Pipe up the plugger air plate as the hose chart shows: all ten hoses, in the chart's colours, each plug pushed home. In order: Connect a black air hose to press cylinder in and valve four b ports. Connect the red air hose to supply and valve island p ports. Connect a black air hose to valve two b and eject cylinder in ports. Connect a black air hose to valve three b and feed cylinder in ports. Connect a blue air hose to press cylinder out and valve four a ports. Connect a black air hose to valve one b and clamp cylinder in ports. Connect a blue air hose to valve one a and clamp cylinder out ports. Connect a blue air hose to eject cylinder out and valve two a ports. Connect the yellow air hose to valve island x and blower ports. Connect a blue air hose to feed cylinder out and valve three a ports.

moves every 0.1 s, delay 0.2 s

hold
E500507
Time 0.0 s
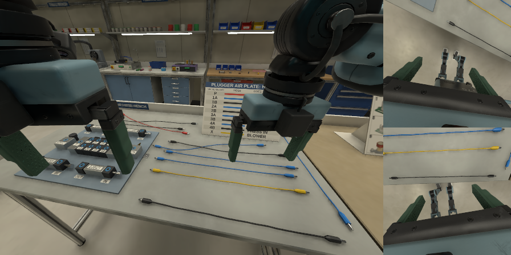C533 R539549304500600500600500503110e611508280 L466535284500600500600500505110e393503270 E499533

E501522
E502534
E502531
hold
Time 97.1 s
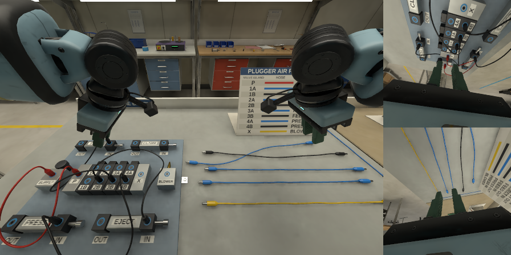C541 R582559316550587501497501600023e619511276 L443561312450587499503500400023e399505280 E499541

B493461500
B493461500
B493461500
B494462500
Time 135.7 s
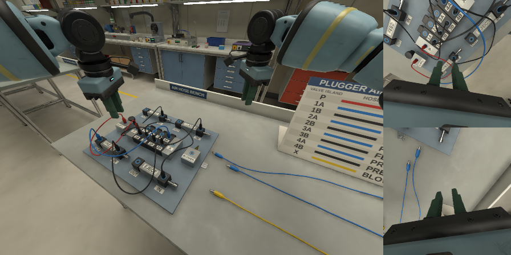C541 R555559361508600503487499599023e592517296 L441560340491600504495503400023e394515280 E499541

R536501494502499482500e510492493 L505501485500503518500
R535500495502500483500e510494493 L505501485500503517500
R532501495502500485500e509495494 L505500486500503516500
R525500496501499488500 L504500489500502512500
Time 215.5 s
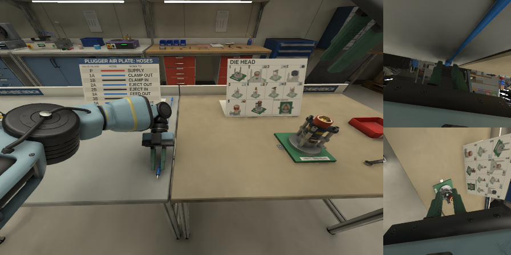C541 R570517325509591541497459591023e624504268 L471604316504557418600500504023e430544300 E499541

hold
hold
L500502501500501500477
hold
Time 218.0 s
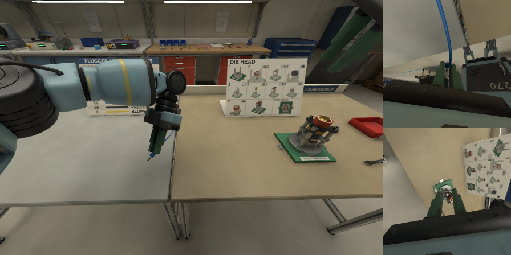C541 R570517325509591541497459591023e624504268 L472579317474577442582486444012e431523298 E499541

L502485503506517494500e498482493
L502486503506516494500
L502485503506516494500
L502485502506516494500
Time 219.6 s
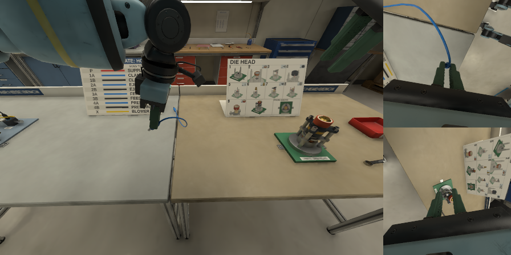C541 R570517325509591541497459591023e624504268 L476555322474597499503500400012e422502287 E499541

hold
hold
L500500499
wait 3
B499501503
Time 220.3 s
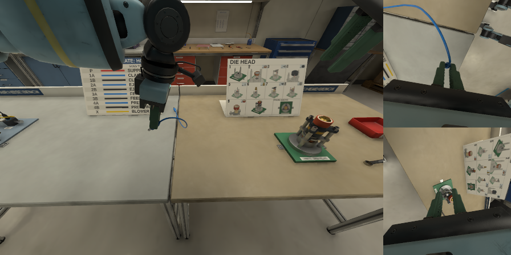C541 R570517325509591541497459591023e624504268 L476555322474597499503500400012e422502287 E499541

B494504513
B488508528
B482512542
B477516553
B472518562
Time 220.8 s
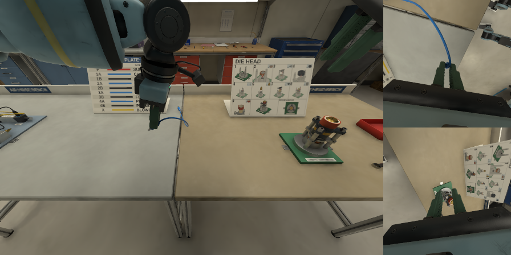C541 R570517325508591541497459591023e623504268 L476555322474597499503500400012e421502287 E499541

B470520569
B468520573
B468520572
B469520569
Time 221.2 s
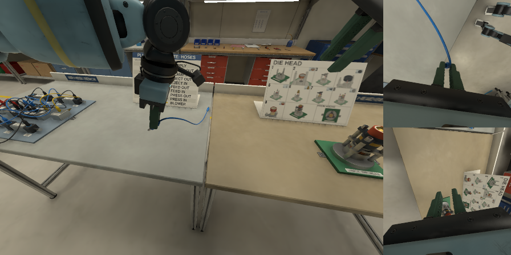C541 R570517325509591541497459591023e624504268 L476555322474597499503500400012e421502287 E499541

B472518564
B476516556
B481513545
B486509532
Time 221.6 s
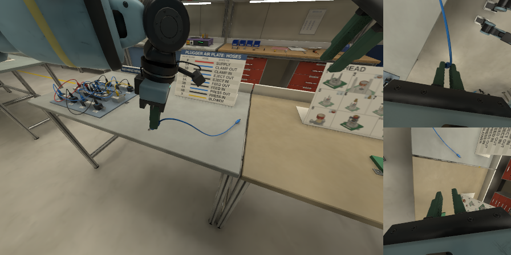C541 R570517325509591541497459591023e624504268 L477555322475597499503500400012e422502288 E499541

B492505518
hold
hold
hold
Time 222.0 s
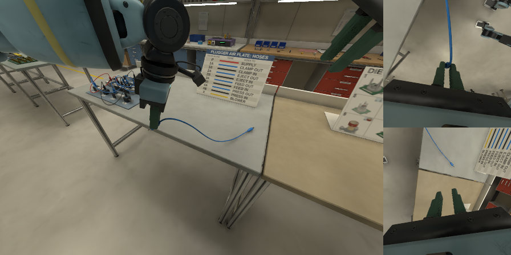C541 R570517324509591541497459591023e624504269 L477555322475597499503500400012e422502288 E499541

hold
hold
hold
L500500500
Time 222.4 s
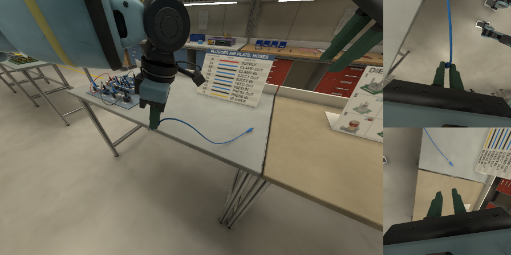C541 R570517325509591541497459591023e624504268 L476555322474597499503500400012e422502287 E499541

hold
hold
R500506503500499498500
R500514508499498495500
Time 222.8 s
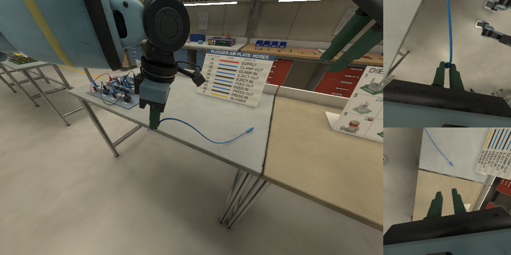C541 R570517325509591541497459591023e624504268 L476555322474597499503500400012e421502287 E499541

R500525515499497492500
R500533520499496489500
R500539523498496487500
R500542524498495486500e490508516
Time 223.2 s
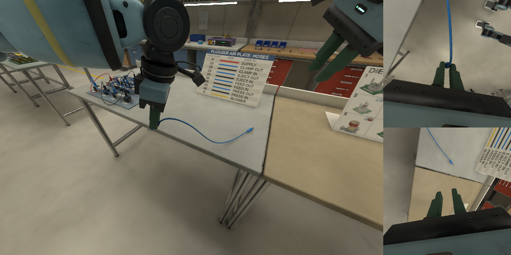C541 R570525329515590540490461591023e623506271 L476555322474597499503500400012e421502287 E499541

R500543525498495486500e488508517
R500542525498495486500e486510519
R500542526499495486500e485511519
R500542526499495485500
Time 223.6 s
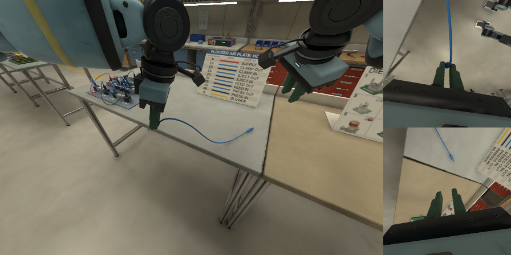C541 R570543340532586539476467591023e618510278 L476555322474597499503500400012e422502287 E499541

R499541525498494485500
R499541525498494486500
R500541525499495486500
R500542525499495486500e476515519
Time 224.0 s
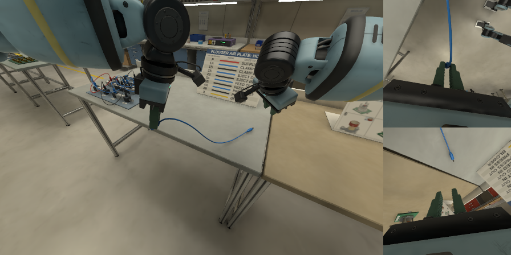C541 R570562351547579540462477589023e610516287 L476555322474597499503500400012e422502287 E499541

R499542526498495486500
R499540526498495486500
R499538524499495487500
R499535522499495488500
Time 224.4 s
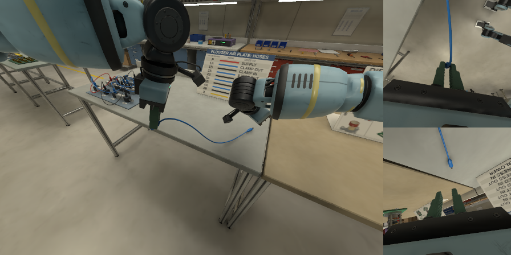C541 R570580362560568542451489587023e600523295 L476555322474597499503500400012e422502287 E499541

R499526516499496491500
R499517511500497494500
R500507505
R500502501
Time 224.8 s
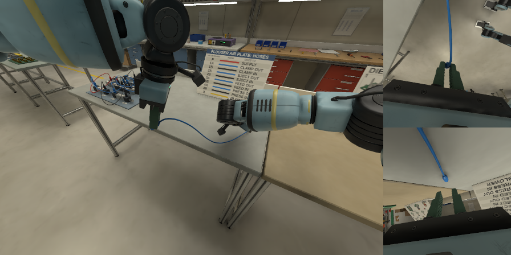C541 R569593370567559545445499583023e589532301 L476555322474597499503500400012e422502287 E499541

hold
hold
R502504501
R505508503
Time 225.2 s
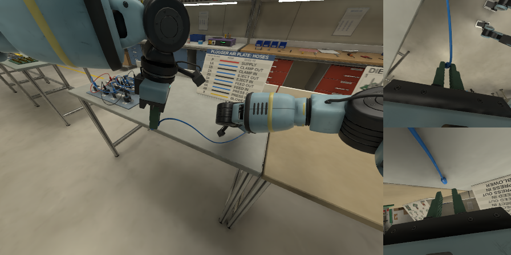C541 R569595371568557546444500583023e588534302 L476555322474597499503500400012e421502287 E499541

R509513504
R510516504e500506501
R507516503
R503513502
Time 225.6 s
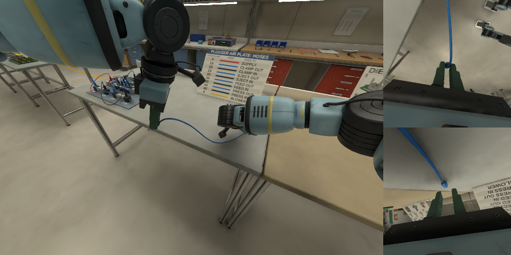C541 R572599373568557546444500583023e588536302 L476555322474597499503500400012e421502287 E499541

R501510501
R500506500
R500503500
hold
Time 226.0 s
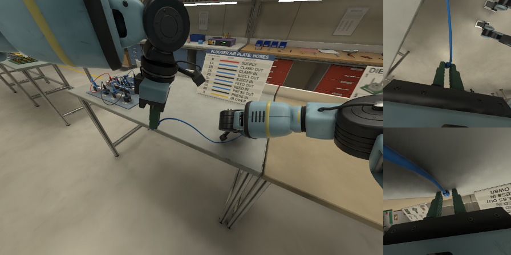C541 R573603373568557546444500583023e588538302 L476555322474597499503500400012e421502287 E499541

hold
R500504500499500500477
hold
R500503501500500501500
hold
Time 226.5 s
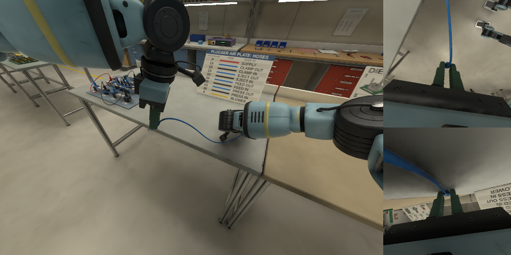C541 R573604374568557546444500583013e588539302 L476555322474597499503500400012e422502288 E499541

hold
hold
R500499500499500502500
R499494500498500504500
R498484499498501506500 L500500501
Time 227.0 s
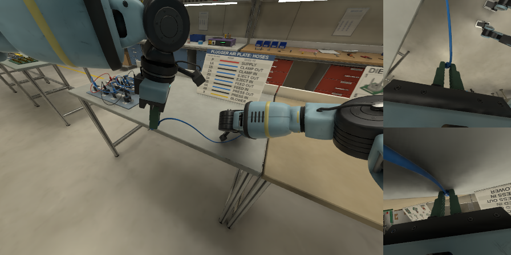C541 R573603373568557546444500583012e588539302 L476555322474597499503500400012e422502287 E499541

R496476497497502508500 L498500501500500499500
R491472494495502510500 L495500503500501497500
R485471491494502512500 L492500507499502495500
R477471486494503514500e504481495 L489500511499503492500
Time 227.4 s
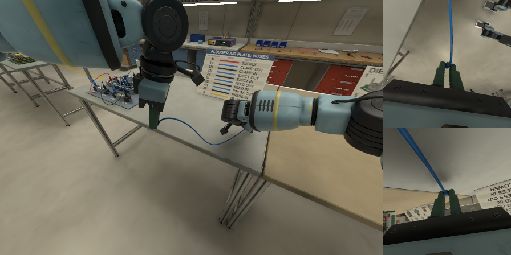C541 R572596372563566542446498584012e591535301 L476555322475597499503500400012e421502287 E499541

R473471483493503516500 L486500513499504490500
R470471481493503516500 L484499514499504490500
R470471481493503516500 L485499515498504490500
R469470481493503516500 L485499515498504490500
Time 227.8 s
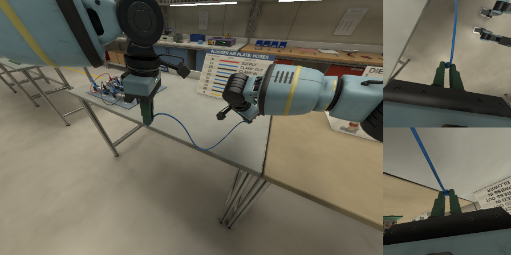C541 R562583366548582532450495587012e593527299 L470555327487599498498498400012e413505287 E499541

R470470481492503517500 L485500514499504490500
R469470481492503517500 L484499514499504489500
R469470481493503516500e496489498 L484499514498503489500e485508496
R467473480493503516500e495490499 L485499514498503490500e488508497
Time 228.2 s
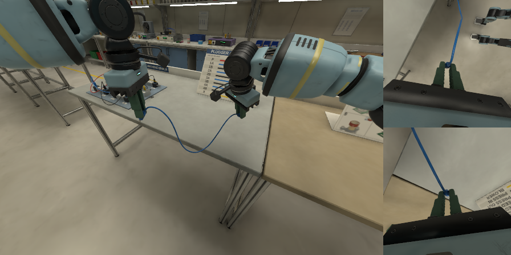C541 R549570357527594521456493589012e594523298 L464555333503600497491497400012e405511285 E499541

R465476479493503516500e495494500 L485498514499504490500
R461483477492503516500e495499501 L484498515499504489500
R458489474492503516500 L484499515499504489500
R456493473493503516500 L484499515499504490500
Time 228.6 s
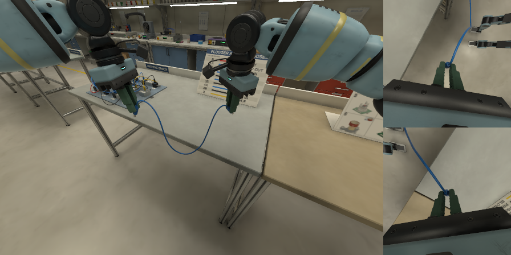C541 R534559348504599510462493592012e592519297 L456554339518598493485496401012e399515284 E499541

R455495472493503517500 L484498514498504490500
R454495472493503517500e495508504 L484498514498504489500
R454495472493503516500e493506504 L484498515499504489500
R454495472492503516500e493508504 L483498515499504490500
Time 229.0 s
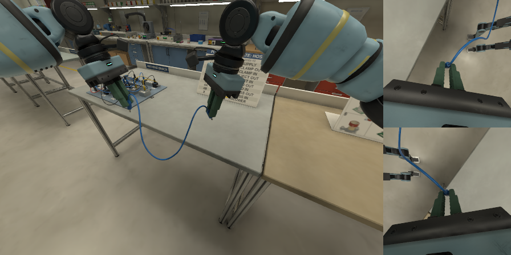C541 R514556336480598499468494594012e590522299 L449554345533594489479497402012e396520284 E499541

R454494473493503517500 L484498514498504490500
R457494474493503516500 L485498514498504490500
R462495477494503514500 L487498513499503491500
R471496483496502511500 L490499509499502494500
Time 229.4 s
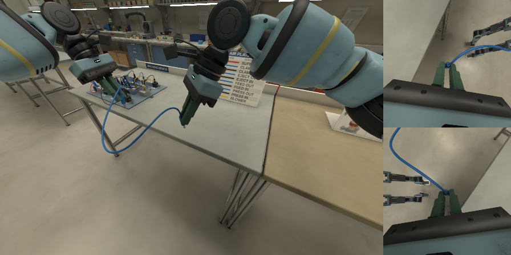C541 R494553323457590490473497596012e587525300 L442552351547587485472498404012e398524287 E499541

R481497488497501507500 L494499505500502496500
R491499494 L497500502500501498500
hold
R500500500500500501500
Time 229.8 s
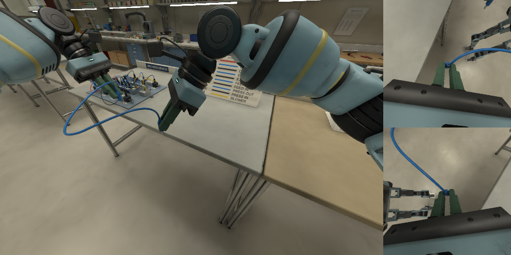C541 R483551316445582486476500597012e584529302 L438552355554582482469500405012e402526290 E499541

hold
hold
hold
B501501500
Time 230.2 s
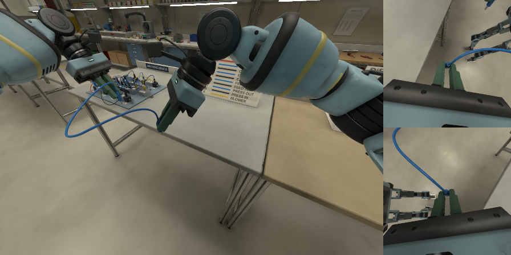C541 R483551316444582486476500597012e584529302 L438552355554582482469500405012e403526290 E499541

B503502499
B505504499
B507507498
B510510497
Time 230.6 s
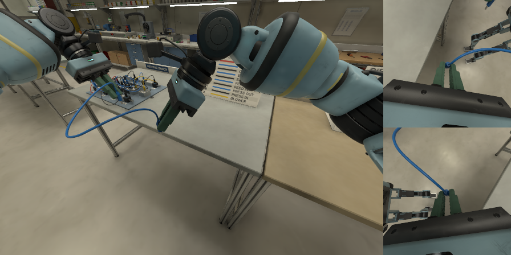C541 R483551316444582486476500597012e584529302 L438552355554582482469500405012e403526290 E499541

B513512497
B515514497
B518516496
B520519495
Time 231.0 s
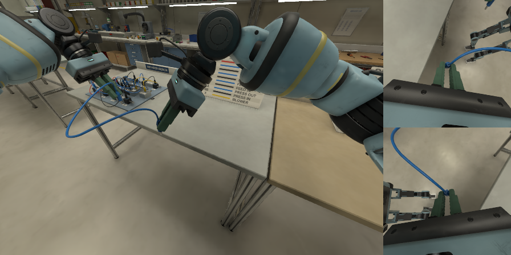C541 R483551316444582486476500597012e584529301 L438552355554582482469500405012e403526289 E499541

B522521494
L499500501 B524522494
B526524494
B528526493
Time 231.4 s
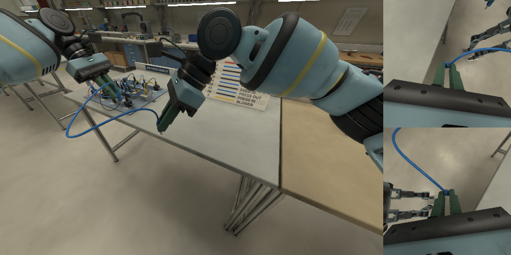C541 R483551316444582486476500597012e585529301 L438552355554582482469500405012e404526288 E499541

B530528493
B532529493
B533531492
B535532491
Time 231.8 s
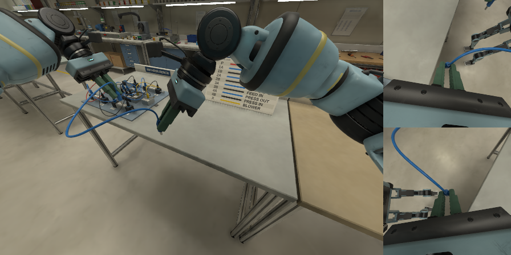C541 R483551316444582486476500597012e585529300 L438552355554582482469500405012e404526288 E499541

B537534491
B538535491
B539536490
B540537490
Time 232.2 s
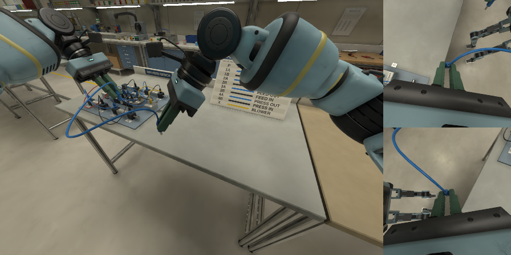C541 R483551316444582486476500597012e585529300 L438552355554582482469500405012e405526288 E499541

B541538490
B541538490
B542538490
B543539490
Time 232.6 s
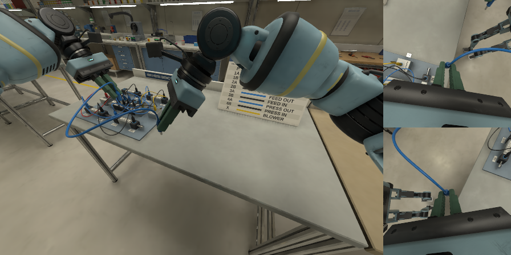C541 R483551316444582486476500597012e585529300 L438552355554582482469500405012e405526287 E499541

B543540490
B543540490
B543539489
B542539489
